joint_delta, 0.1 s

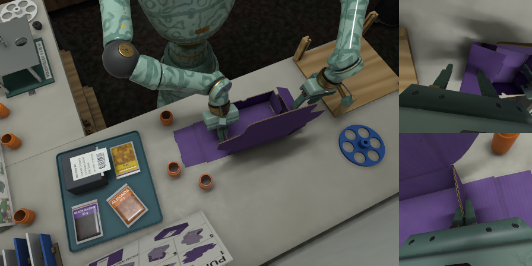R joints 92 21 -118 93 67 -72 119, 561 -110 18, 51 -6 -86, -12 -99 0, 2. L joints 95 31 -104 69 129 -81 52, 581 177 89, -2 -23 -97, -10 -97 23, 58. Torso joints 324. Camera 851 -346 907, -36 18 -92, 42 91 1

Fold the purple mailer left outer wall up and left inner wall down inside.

R487495496487487511500498 L495479515501511511513504 T499
